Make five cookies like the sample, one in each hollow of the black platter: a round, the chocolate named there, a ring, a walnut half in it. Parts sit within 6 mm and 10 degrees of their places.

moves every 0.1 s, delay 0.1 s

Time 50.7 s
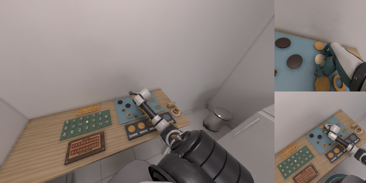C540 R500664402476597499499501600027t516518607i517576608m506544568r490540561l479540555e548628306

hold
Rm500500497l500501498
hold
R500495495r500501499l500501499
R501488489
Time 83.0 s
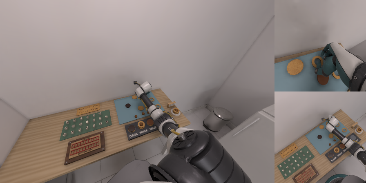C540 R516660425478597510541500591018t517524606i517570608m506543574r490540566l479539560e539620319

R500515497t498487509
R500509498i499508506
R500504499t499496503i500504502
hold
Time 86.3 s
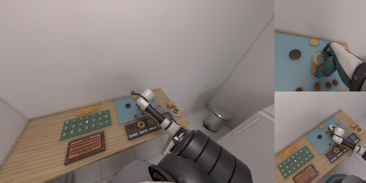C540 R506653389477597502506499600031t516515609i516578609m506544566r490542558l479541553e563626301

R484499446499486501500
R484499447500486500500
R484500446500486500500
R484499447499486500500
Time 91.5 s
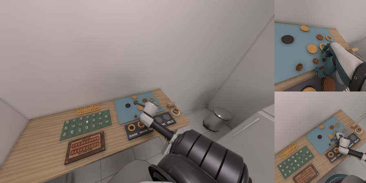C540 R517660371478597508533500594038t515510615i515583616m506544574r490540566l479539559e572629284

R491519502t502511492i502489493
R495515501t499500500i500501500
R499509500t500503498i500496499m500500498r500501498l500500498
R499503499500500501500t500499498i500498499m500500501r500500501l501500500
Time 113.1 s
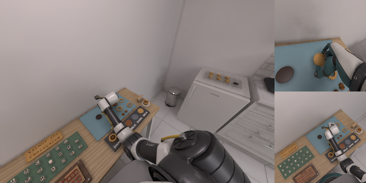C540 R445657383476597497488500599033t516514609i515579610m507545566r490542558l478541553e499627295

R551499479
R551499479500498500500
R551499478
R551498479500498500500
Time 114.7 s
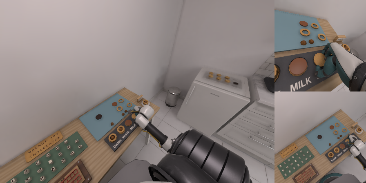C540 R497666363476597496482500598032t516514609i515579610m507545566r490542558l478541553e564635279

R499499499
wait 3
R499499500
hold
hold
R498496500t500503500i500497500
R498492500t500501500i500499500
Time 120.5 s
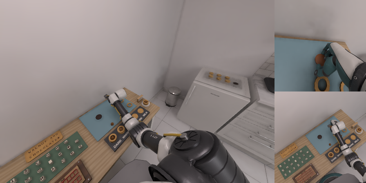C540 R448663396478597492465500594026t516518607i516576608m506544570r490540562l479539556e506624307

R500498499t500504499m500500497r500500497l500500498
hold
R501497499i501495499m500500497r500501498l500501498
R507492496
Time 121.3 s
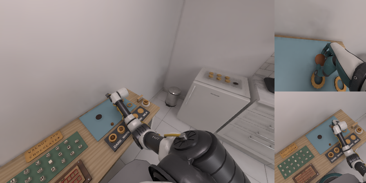C540 R457659394478597492464500593027t516518607i517576608m506544565r490541558l478541552e516628305

R550496483500498501500
R553499481499497500500
R552498482
R551498482500498500500
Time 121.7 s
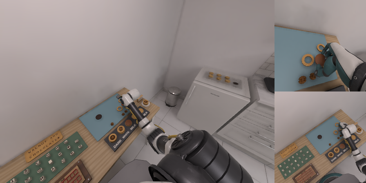C540 R477658387478597491462500592027t516518607i517576608m506545564r490541558l478541552e540632302

R550498482500498501500
R546499484500498500500
R541499486499498500500
R535501487499498500500
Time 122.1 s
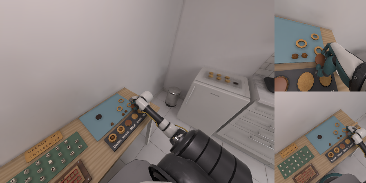C540 R497658381478597491459499591027t516518607i517576608m506545564r490541558l478541552e569624300

R530504489
R520509492500499500500
R511513496
R504512498
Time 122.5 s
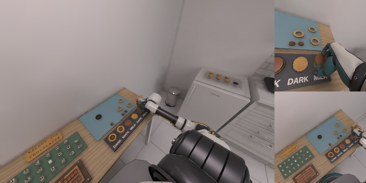C540 R507661377478597490458500591027t516518607i517576608m506545564r490541558l478541552e583615299

R500509499
R499504500
hold
hold
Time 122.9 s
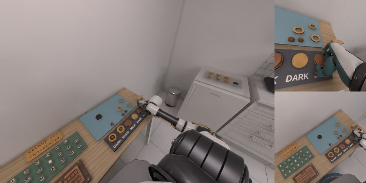C540 R508665377478597490458500591027t516518607i517576608m506545564r490541558l478541552e582616298

hold
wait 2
R498499500
hold
hold
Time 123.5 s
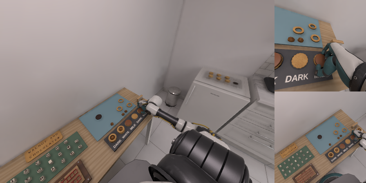C540 R508665377478597490458500591027t516518607i517576608m506545564r490541558l478541552e581617298

hold
Rt499502499i500497499
R499497499t501500500i500499500
R499495499t499498501i500502500
R499492499t499495503i499505503
R499485499
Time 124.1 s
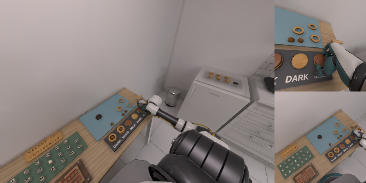C540 R508664377478597490458500591028t516517607i516577608m506545564r490541558l478541552e582616299

R498478501i499503502m500499505r500500502l500499503
R488482509500498500500m500499507
R476490518500497500500m500499507r500499506
R463497525500496500500m500500505l500500502
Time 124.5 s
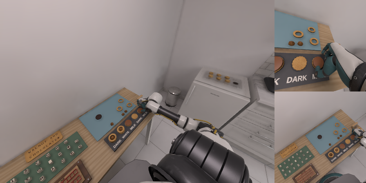C540 R505657380478597489456500590034t515513610i515581611m506544570r490541560l478540555e577617303

R458498529500496500500m500500503r500499505
R459500527500496500500m500500502r500500502l500500502
R466502523500496500500r500500502
R475504517501497499500l500500502
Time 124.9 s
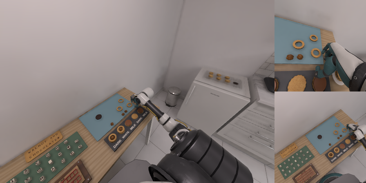C540 R490658390478597488451500587034t515513610i515581611m506543574r490540565l478540557e551626308

R483505511501498499500
R491503504l501499502
hold
R501498499
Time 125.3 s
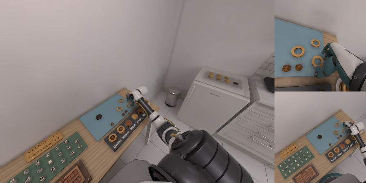C540 R484660394479597487449501586034t515513610i515581611m506543574r490540566l478540558e543627310

hold
R500498499
hold
hold
R500498498
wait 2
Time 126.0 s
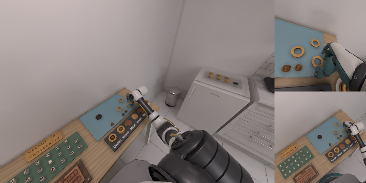C540 R484660395479597488449500586034t515513610i515581611m506543574r490540566l479539559e543627310

hold
R501507499t500497504i500503505
R501514499
R500515498
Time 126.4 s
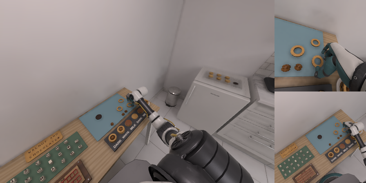C540 R484663395479597487449500586037t515511613i515583615m506543574r490540566l479539559e543627309

R499510499t500499502
R499504499500501501500
R500500499
hold
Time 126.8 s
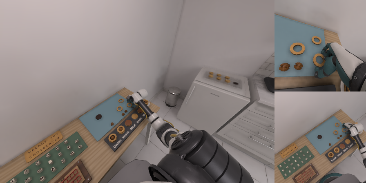C540 R484666395479597487450500586038t515510615i515584616m506543574r490540566l479539559e543628308

hold
hold
R499503498t500505493i500495493
R499507498501499500500
R499507498i500496493
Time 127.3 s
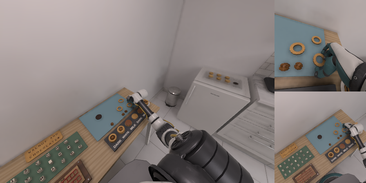C540 R484667394479597487450500586034t516513611i515580612m506543574r490540566l479539559e543628308

R499503499t499500501i500501500
R499501500t499501502i500497501m500500499r500500499l500500499
R499500500500500499500t499502503m500500497r500500497l500500497
R500499499t500504500i501495498
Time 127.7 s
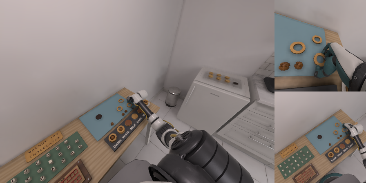C540 R484668395479597488449500586032t516514609i515579610m506543573r490540566l479539559e542628308

R500497499m500500497r500500497
R500492499t499504499m500500497r500500497l501501498
R499486499m500500497l501501498
R499487499i500497500m500500497r500500497l500501498
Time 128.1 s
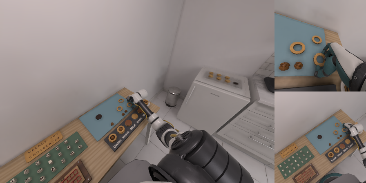C540 R484666394480597488449500586031t516515609i516578608m506543569r490540562l479540556e543628308

Rt500503499m500500497r500501498l500500498
hold
hold
R505491495m500501499r499501499
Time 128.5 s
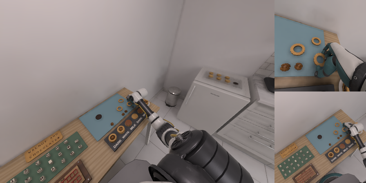C540 R484664395480597488449500586031t515515609i516578609m506543566r491541559l479540553e543627309

R512483490
R523481483
R531483478
R536490474
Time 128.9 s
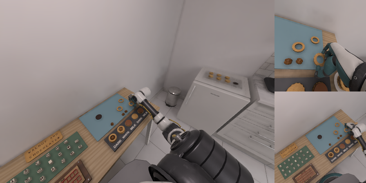C540 R493658389480597488449500586032t515515609i516578609m506544565r490542559l479540553e558625307

R536495474
R533500476
R527503479
R518508485
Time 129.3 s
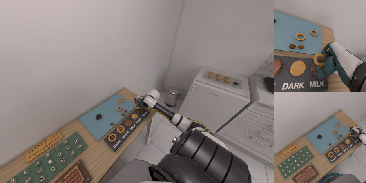C540 R505658381480597488449500586032t515515609i516578609m506544565r490542559l479540553e576617304

R511511490
R505511496
R501509499
hold
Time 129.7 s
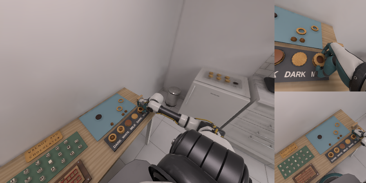C540 R509662377479597488449500586032t515515609i516578609m506544565r490542559l479540553e585611302

R499501499500500500500
Rt501503500l500501500
hold
hold
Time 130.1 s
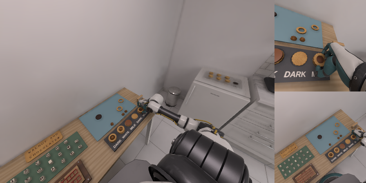C540 R509663377479597488449500586032t516515609i516578609m506544565r490542559l478541553e584612301

Rt500502500i500499500
R499498500t499500500i500501500l500499500
Rt499499502i500502504
Rt499496506i500504506
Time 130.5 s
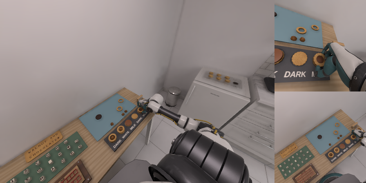C540 R509663377479597488449500586033t515514609i515580610m506544565r490542559l478540553e584612301

Rt499496506
Rt500497504i500502503m500500502r500499502l501500501
Rm500499505r500500502l501499503
Rm500500506r500500502l501498503
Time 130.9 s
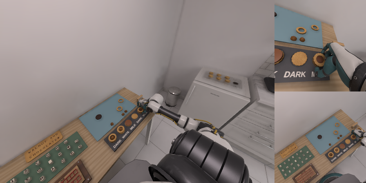C540 R509663377479597488449500586039t515510615i515583615m506544567r490541560l478540554e584612301

R499497499m500500506r500500502l501498503
R499494499m500500504r500500502l501499502
R500488499i500501500r500500502
R500480500m500500501r500500502l500500501
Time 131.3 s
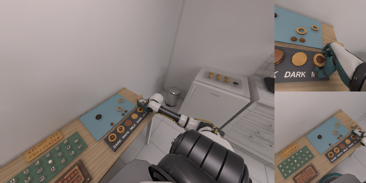C540 R509662377479597488449500586038t515510615i515583616m506544573r490541562l479538557e585611301

R492479498500499500500m500500501r500500502l500500501
R477485495500497500500r500500502
R462493493500495500500l500501501
R451497491500494500500
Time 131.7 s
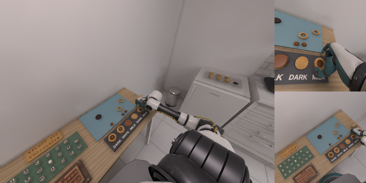C540 R503655376479597487447500585039t515510615i515584616m506544574r490541565l479538558e584610304

R444498490500493500500r500499501l500501501
R441498489500492500500
R441499489500491500500
R442499489500491500500
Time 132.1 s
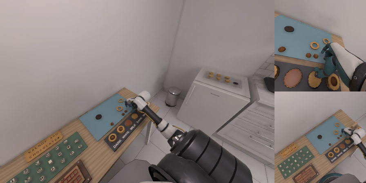C540 R479655372481597485437500578039t515510615i515584616m506544574r490540566l478539559e549632299

R442498489500492500500
R442498489501492500500
R443499489501492499500
R443499488500492500500
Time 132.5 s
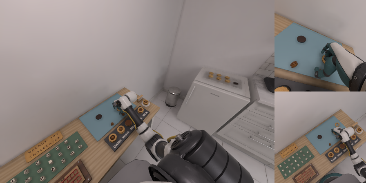C540 R456655367483597483428500570039t515510615i515584616m506544574r490540566l478539559e521634295

R443498488500492500500
R445498489500493500500
R450500490501493500500
R457504491501494500500
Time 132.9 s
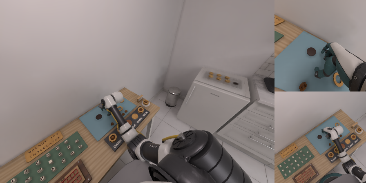C540 R433655363485597481421500561039t515510615i515584616m506544574r490540566l478539559e501629293

R468507493500496500500
R478509495500497501500
R487508496501498501500
hold
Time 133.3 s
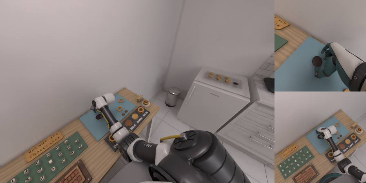C540 R423659361486597480418500557039t515510615i515584616m506544574r490540566l478539559e494625293

R499499498500500500500
hold
hold
R500506500t500502496i500496495
R501514500t500502500i500497500
